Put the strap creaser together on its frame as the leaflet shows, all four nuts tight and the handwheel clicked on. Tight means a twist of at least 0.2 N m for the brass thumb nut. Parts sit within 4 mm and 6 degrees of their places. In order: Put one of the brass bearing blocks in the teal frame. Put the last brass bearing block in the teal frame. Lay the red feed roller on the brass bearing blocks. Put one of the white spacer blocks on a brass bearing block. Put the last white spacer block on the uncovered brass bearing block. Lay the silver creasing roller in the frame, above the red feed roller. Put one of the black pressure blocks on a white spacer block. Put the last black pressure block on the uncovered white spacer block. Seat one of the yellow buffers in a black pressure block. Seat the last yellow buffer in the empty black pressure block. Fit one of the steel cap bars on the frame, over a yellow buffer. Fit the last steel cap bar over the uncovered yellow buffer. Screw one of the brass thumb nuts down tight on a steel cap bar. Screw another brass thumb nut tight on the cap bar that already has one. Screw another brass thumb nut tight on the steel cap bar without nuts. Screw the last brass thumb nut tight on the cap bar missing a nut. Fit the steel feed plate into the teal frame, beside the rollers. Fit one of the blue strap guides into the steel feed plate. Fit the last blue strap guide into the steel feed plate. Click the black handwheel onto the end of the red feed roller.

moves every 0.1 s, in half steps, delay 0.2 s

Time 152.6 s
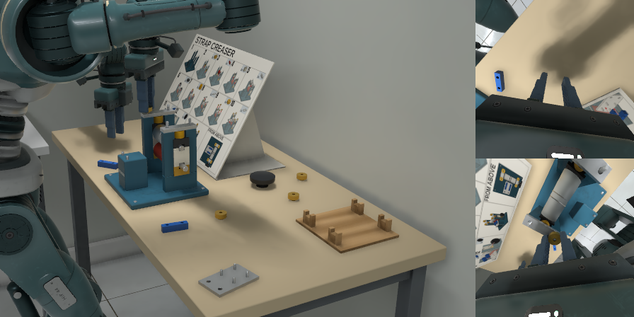C521 R449605598500600499473499404024e499540543 L422636648500600500538500592030e377557703

R500500498500378500500
R500500500500380500500e500500500
R500500500500380500500
R500500500500380500500
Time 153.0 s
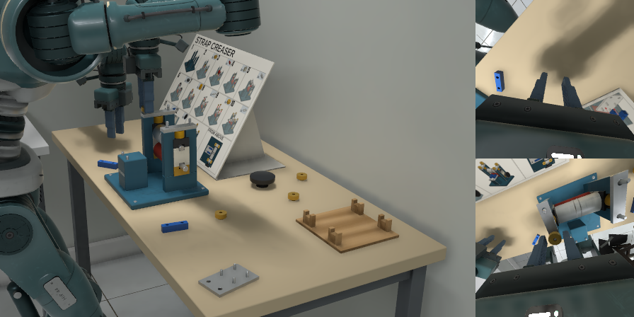C521 R449605598500600499557499418032e499541543 L422636648500600500538500592030e377557703

R500500500498380500500
R500500500498380500500
R500500500500380502500
R500500500500378502500
